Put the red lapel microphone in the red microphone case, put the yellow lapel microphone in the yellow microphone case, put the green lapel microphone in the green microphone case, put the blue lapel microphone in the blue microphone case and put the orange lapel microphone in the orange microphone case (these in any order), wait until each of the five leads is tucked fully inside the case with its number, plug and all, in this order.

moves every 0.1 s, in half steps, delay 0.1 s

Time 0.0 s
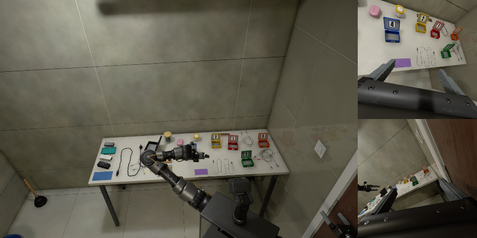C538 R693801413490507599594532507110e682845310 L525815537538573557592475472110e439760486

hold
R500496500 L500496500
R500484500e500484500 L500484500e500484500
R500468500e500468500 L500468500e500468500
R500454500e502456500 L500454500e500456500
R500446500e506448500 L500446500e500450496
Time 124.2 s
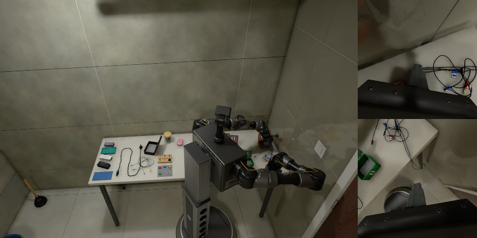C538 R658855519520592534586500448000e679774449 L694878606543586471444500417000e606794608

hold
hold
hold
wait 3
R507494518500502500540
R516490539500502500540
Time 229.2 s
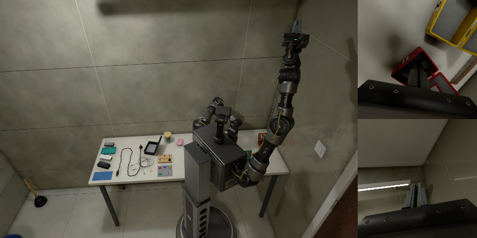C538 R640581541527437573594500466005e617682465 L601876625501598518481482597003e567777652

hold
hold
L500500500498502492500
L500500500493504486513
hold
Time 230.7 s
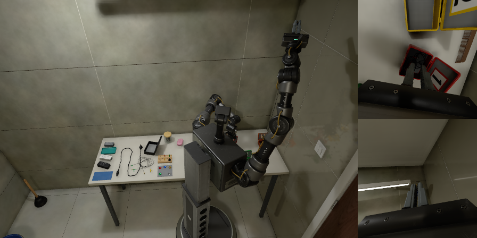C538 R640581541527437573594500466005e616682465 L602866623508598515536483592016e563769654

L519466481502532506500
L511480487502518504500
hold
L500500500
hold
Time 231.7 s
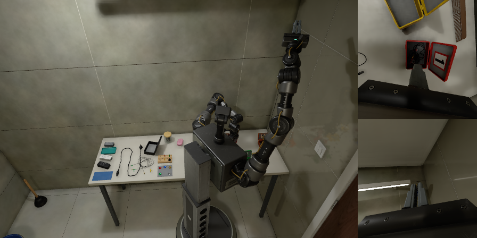C538 R640581541527437573594500466005e616682465 L605863620507599513568485572000e566767652

L500506492499568512500e504496498
L502506492498568510500e504496498
L504506494498570510500e504498498
L502508494498570510500
L500506494498570508500
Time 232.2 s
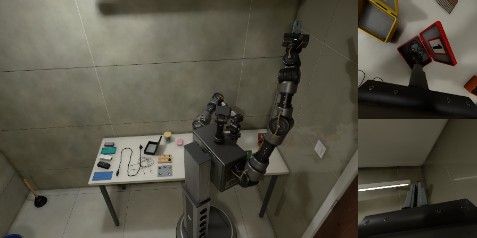C538 R640581541527437573594500466005e616682465 L605865618504600508598494518000e567767652

L500508494496568506500
L502514494494566506500
L502520494492560506500e502504500
L502526494490548504500e496512502
L502528494490534500500e492520506
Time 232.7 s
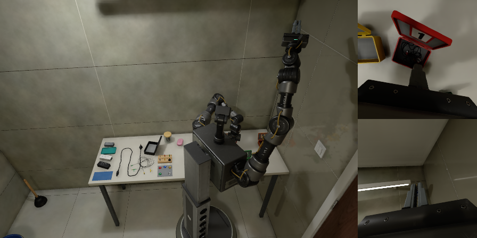C538 R640581541527437573594500466005e616682465 L606869617502600501593499464000e567768652

L500530494490520498500e488522505
L500526498492508498500e490518504
L498524500
L498518500
L498496504506500500500
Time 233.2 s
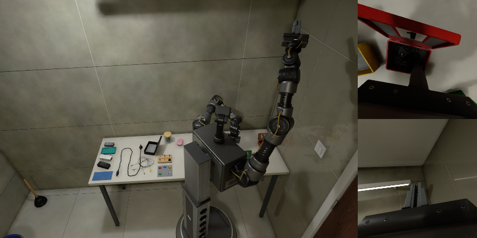C538 R640581541527437573594500466005e616682465 L605876616502600495590496456000e565773653

L496472508512500499516
L491452510518500497500
L483444511522500493500
L474448509522500493500
L470460509518500493500
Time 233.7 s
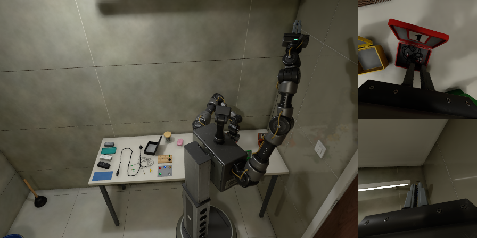C538 R640581541527437573594500466005e616682465 L602865618506599511590499456016e566765653

L480480507510500496500
L492494504
hold
hold
hold
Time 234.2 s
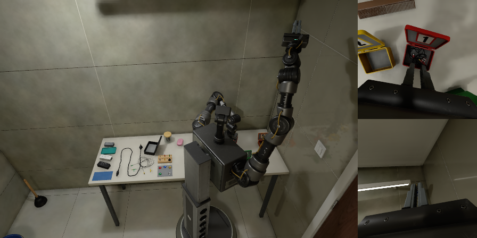C538 R640581541527437573594500466005e616682465 L599862619508599515590499456016e565764653

hold
hold
hold
hold
hold
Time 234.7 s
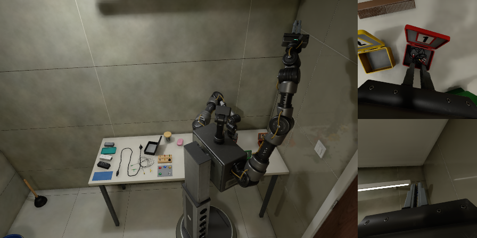C538 R640581541527437573594500466005e616682465 L599862619508599515590500456016e565764653

hold
L504480498502500498500
L508456498502500494500
L518432497501502488500e488448499
L526416497501504484500
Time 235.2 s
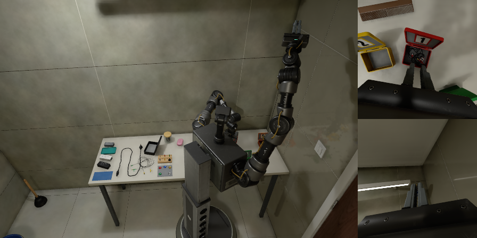C538 R640581541527437573594500466005e617682465 L601854619512598516589496455016e564758653

L542400496503504474500
L556396493504504466500
L572398490508506454500
L582406490509508447500e480468501
L586414490507508446500e486482499
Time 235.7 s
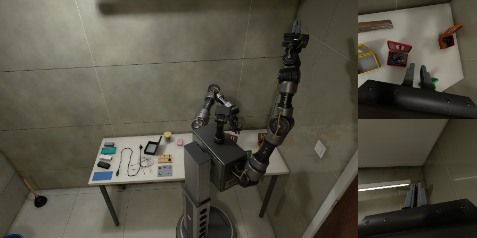C538 R640581541527437573594500466005e616682465 L617828617545587519581469450016e558745653

L578428492508506450500e492496502
L562446495506504460500
L544462496505504470500
L524478497503502484500
L508492498502502494500
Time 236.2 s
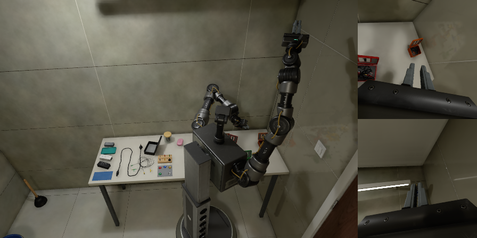C538 R640581541527437573594500466005e617682465 L631815616571568520565448445016e557745653

hold
hold
hold
B495500500
B486500500
B475500498
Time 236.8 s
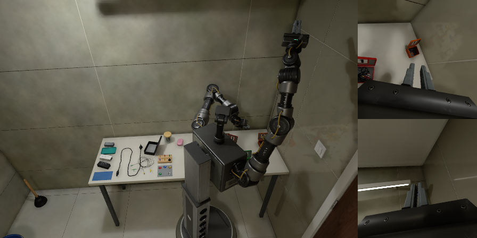C538 R640581541527438573594501466005e615682464 L630815616571567520565448445016e553745652

B465500496
B455501495
B447501496
B441501497
B436501499
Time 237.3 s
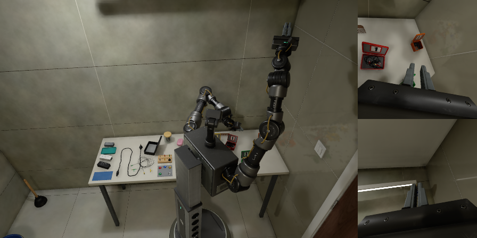C538 R620581530527437573594500466005e593682453 L611815605571567520565448445016e533745641

B433501499
B431500500
B430500501
L500500500 B431500500
B435501499
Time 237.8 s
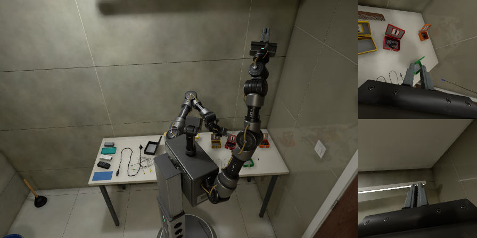C538 R587581513527437573594500466005e561682436 L579815588571567520565448444016e501746624

B439501500
B446500501
B453500502
B461500501
B470500500
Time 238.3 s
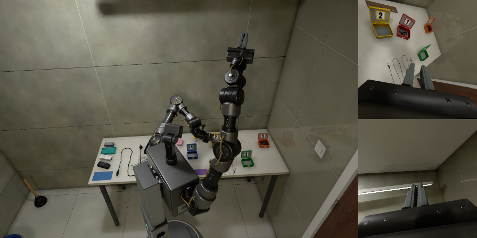C538 R561581499527437573594500465005e537682423 L553815574571567520565448444016e477746611

B481500500
B492500500
B498500505
B499500513
B499500522
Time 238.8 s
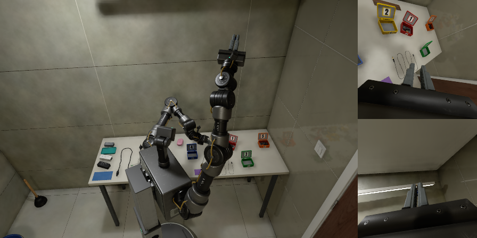C538 R556581496527437573594500466005e533682421 L547815571571567520565448445016e471746609

L494498500 B498500531
R486496499 B497500540
B496500548
R500500502 L498500502500498500500 B495500556
B495500562
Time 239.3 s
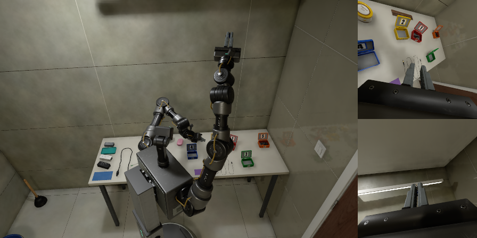C538 R547581509516437576598500479005e535682433 L528815582568567530572448454016e446745609

R500500502 B495500568
B494500572
B493500578
B493500581
R496500498 B493500583
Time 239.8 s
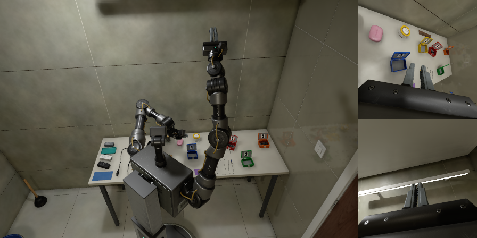C538 R529581531496437578600500505005e536682454 L491815596557567547582448475016e403745599

L498500500 B493500585
B493500585
B493500585
B493500582
B493500580
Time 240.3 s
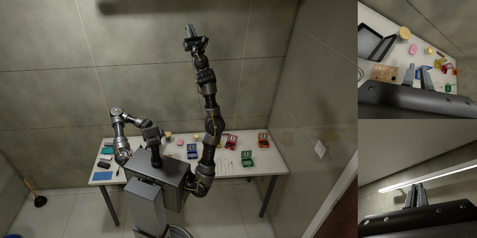C538 R500581548473437573594500535005e531682477 L444815598540567562585448501016e359745575

B494500575
B494500571
L504500500 B494500565
B495500558
B496500550
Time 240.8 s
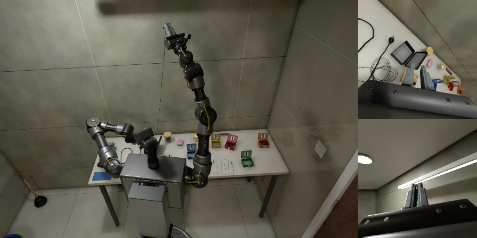C538 R472581555455437563581500558005e521682494 L405815589523567570582448523016e331745546

B496500542
R506500500 B497500534
L504498500 B498500525
B499500516
R504500502 L504500502
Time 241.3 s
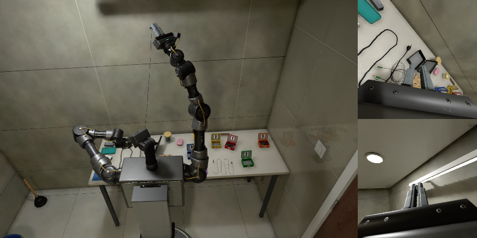C538 R458581555447437557573500568005e516682500 L388815581514567573578448534016e321745531

hold
hold
hold
hold
hold
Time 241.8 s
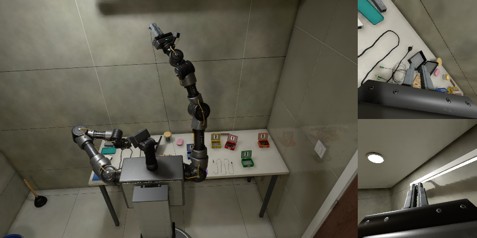C538 R458581555447437557573500569005e516682501 L387815580513567573578448534016e321745531

hold
hold
hold
hold
hold
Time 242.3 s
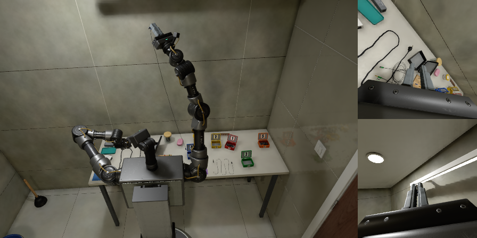C538 R458581555447437557573500569005e516682501 L387815581513567573578448534016e321745531

hold
hold
hold
hold
hold
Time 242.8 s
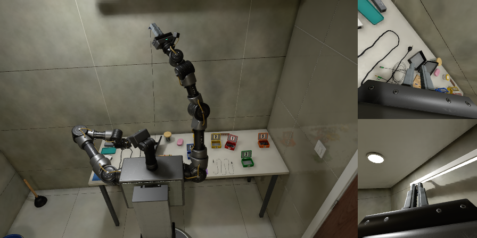C538 R458581555447437557573500569005e516682501 L387815580513567573578448534016e321745531

hold
hold
hold
hold
hold
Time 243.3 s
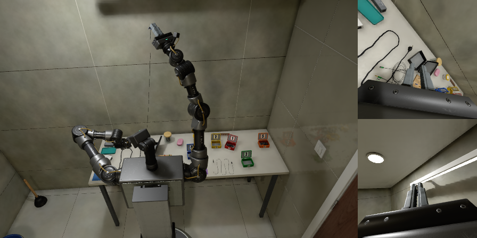C538 R458581555447437557573500569005e516682501 L387815580513567573578448534016e321745531

hold
hold
hold
hold
hold
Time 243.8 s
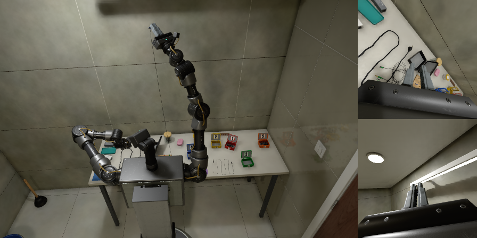C538 R458581555447437557573500569005e516682501 L387815580513567573578448534016e321745531

hold
hold
hold
hold
hold
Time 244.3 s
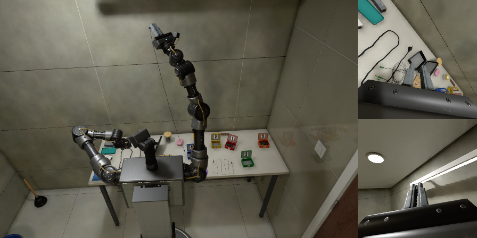C538 R458581555447437557573500569005e516682501 L387815580513567573578448534016e321745531

hold
hold
hold
hold
hold
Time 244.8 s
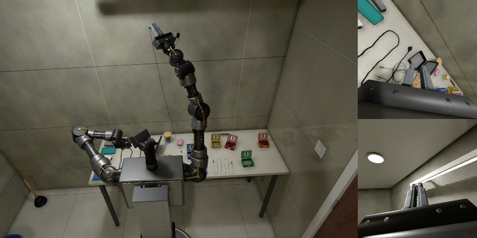C538 R458581555447437557573500569005e516682501 L387815580513567573578448534016e321745531

hold
hold
hold
hold
hold
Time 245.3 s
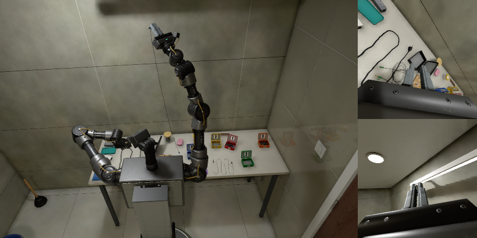C538 R458581555447437557573500569005e516682501 L387815580513567573578448534016e321745531

hold
hold
hold
hold
hold
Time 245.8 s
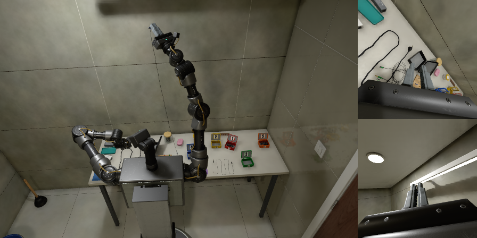C538 R458581555447437557573500569005e516682501 L387815580513567573578448534016e321745531

hold
hold
hold
hold
hold
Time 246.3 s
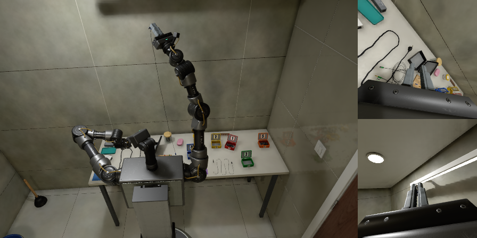C538 R458581555447437557573500569005e516682501 L387815580513567573578448534016e321745531

hold
hold
hold
hold
hold
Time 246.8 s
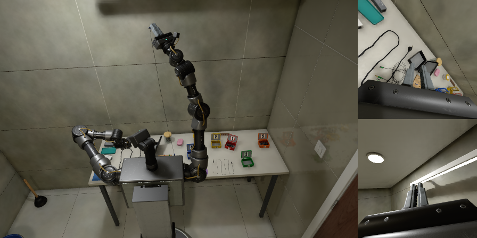C538 R458581555447437557573500569005e516682501 L387815580513567573578448534016e321745531

hold
hold
hold
hold
hold
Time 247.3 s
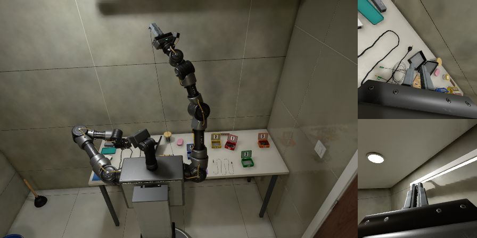C538 R458581555447437557573500569005e516682501 L387815580513567573578448534016e321745531

hold
hold
hold
hold
hold
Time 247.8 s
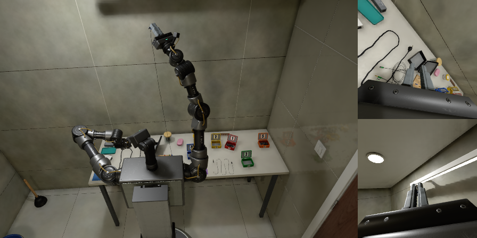C538 R458581555447437557573500569005e516682501 L387815580513567573578448534016e321745531

hold
hold
hold
hold
hold
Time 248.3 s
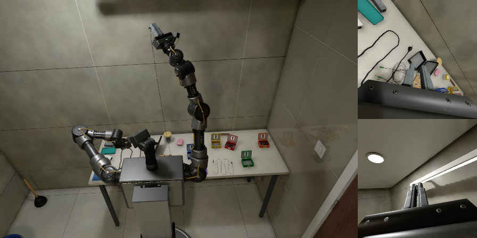C538 R458581555447437557573500569005e516682501 L387815580513567573578448534016e321745531

hold
hold
hold
hold
hold
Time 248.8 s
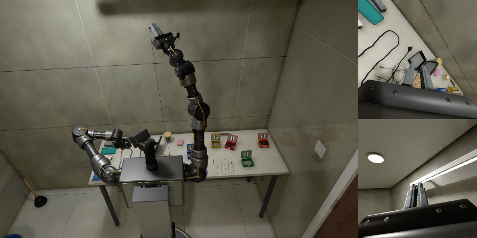C538 R458581555447437557573500569005e516682501 L387815580513567573578448534016e321745531

hold
hold
hold
hold
hold
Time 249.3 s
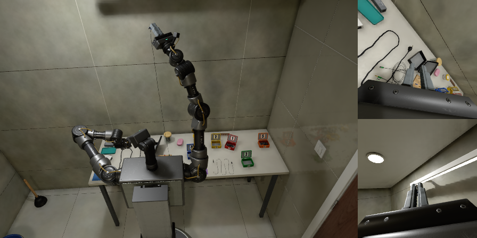C538 R458581555447437557573500569005e516682501 L387815580513567573578448534016e321745531

hold
hold
hold
hold
hold
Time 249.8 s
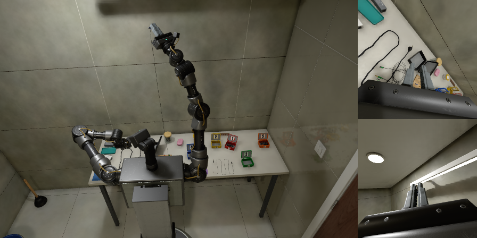C538 R458581555447437557573500569005e516682501 L387815580513567573578448534016e321745531

hold
hold
hold
hold
hold
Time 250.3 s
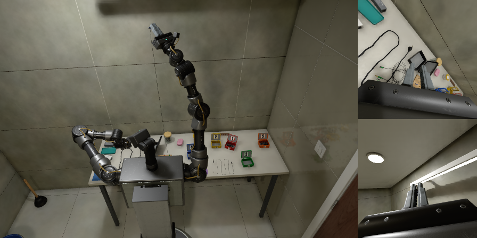C538 R458581555447437557573500569005e516682501 L387815580513567573578448534016e321745531

hold
hold
hold
hold
hold
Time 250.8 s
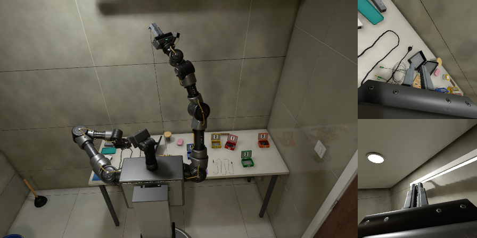C538 R458581555447437557573500569005e516682501 L387815580513567573578448534016e321745531

hold
hold
hold
hold
hold
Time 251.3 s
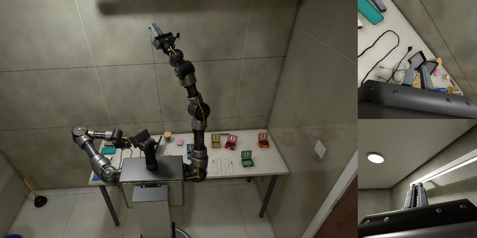C538 R458581555447437557573500569005e516682501 L387815580513567573578448534016e321745531

hold
hold
hold
hold
hold
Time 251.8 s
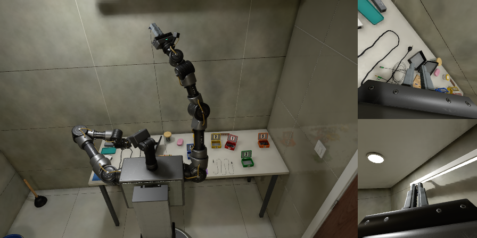C538 R458581555447437557573500569005e516682501 L387815580513567573578448534016e321745531

hold
hold
hold
hold
hold
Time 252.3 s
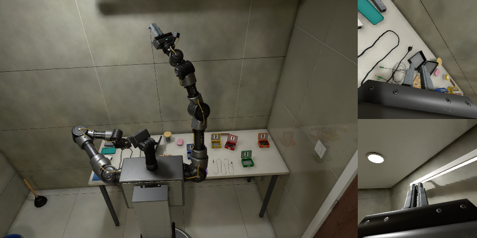C538 R458581555447437557573500569005e516682501 L387815580513567573578448534016e321745531

hold
hold
hold
hold
hold
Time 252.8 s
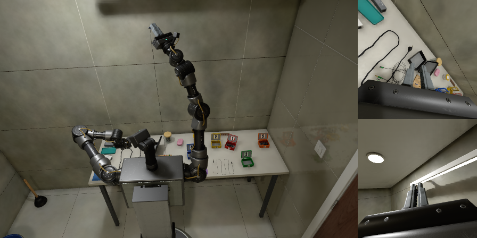C538 R458581555447437557573500569005e516682501 L387815580513567573578448534016e321745531

hold
hold
hold
R512510505498504498500
R525518513496506496500
R535524516494508494500
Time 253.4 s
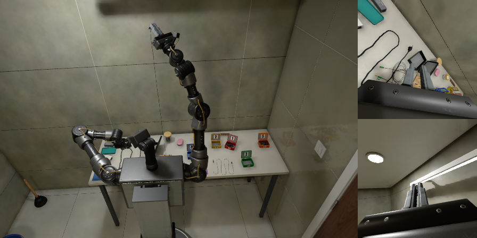C538 R459582556447438558574500567005e519682501 L387815580513567573578448534016e321745531

R535524516494508494500
R533524514494510496500
R529524513494510496500
R529524513496510496500
R531524514496510496500
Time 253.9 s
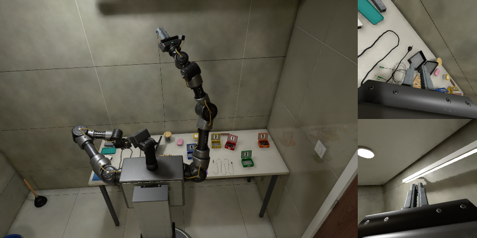C538 R468589560450443565579501561005e529684502 L387815580513567573578448534016e321745531

R533524516496510496500
R533522516496510496500
R531522516496510496500
R531524514496510498500
R529524515496510498500
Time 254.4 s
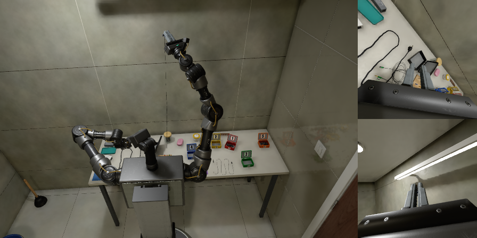C538 R476595564455447572584500554005e536686503 L387815580513567573578448534016e321745531

R531524516496510498500
R529526517496508496500
R527532513494508494500
R518546509486506491500
R510560503477504489500
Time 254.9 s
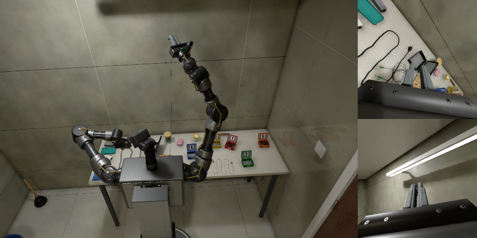C538 R484603568459452578588500547005e543688503 L387815581513567573578448534016e321745531

R502570500471500485500
R498574504469498484500
R491578518467494482500
R486580535467490482500
R489574553469486482500
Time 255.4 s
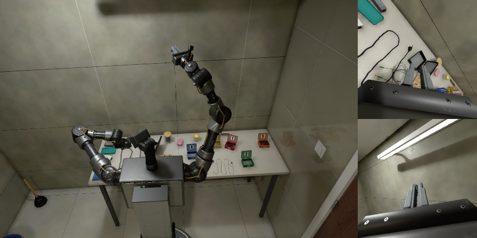C538 R483622571452480586587500549005e545688501 L387815580513567573578448534016e321745531

R499566562473486483500
R519562561475488485500
R538560548477488485500
R553562523477488483500
R562562501477488481500
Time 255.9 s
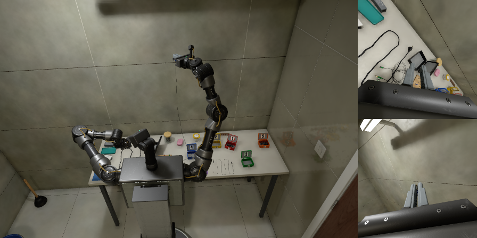C538 R487639585441507581581500559005e542689505 L387815581513567573578448534016e321745531

R559562473477488481500e510490469
R548562454477488481500e522490459
R531564438477488479500e528492455
R513564431477486479500e526492455
R491564430477488479500e520494457
